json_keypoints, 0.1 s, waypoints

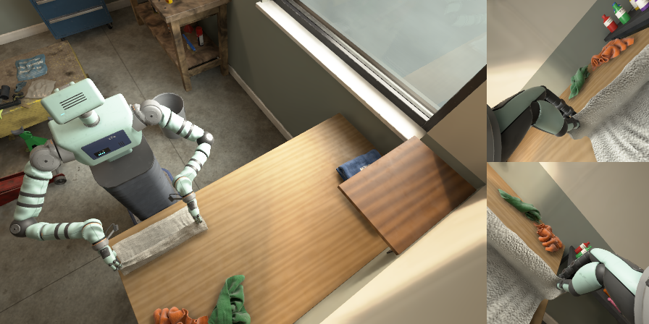R 557 -201 98, 40 -1 -92, 92 -2 40, 0, tips 14 31 105, 18 42 106, 4 40 104. L 566 189 99, 39 -1 -92, -92 2 -39, 0, tips 14 -29 105, 18 -44 106, 4 -41 105. Base. Camera 963 156 1342, -39 28 -88, 54 84 3
{"right": {"points": [509.7, -200.7, 208.5, 548.0, -201.2, 94.4, 566.4, -201.6, 102.3], "thumb": [13.7, 31.4, 104.8], "index": [18.2, 42.5, 105.5], "middle": [4.0, 40.3, 104.5]}, "left": {"points": [518.3, 190.3, 209.3, 556.2, 189.5, 95.0, 575.0, 189.1, 103.0], "thumb": [13.9, -29.5, 104.5], "index": [18.4, -43.7, 106.0], "middle": [4.0, -41.3, 105.3]}, "base": [0.0, 0.0, 0.000]}

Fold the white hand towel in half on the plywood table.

{"right": {"points": [491.2, -200.4, 205.0, 533.5, -201.2, 92.2, 551.6, -201.5, 100.8], "thumb": [19.7, 73.5, 76.1], "index": [14.5, 13.8, 87.2], "middle": [4.3, 27.1, 96.2]}, "left": {"points": [499.7, 189.2, 205.8, 541.8, 188.8, 93.0, 559.9, 188.4, 101.5], "thumb": [19.6, -72.1, 76.7], "index": [13.8, -12.0, 85.7], "middle": [4.3, -26.0, 96.0]}, "base": [0.0, -0.4, 0.000]}
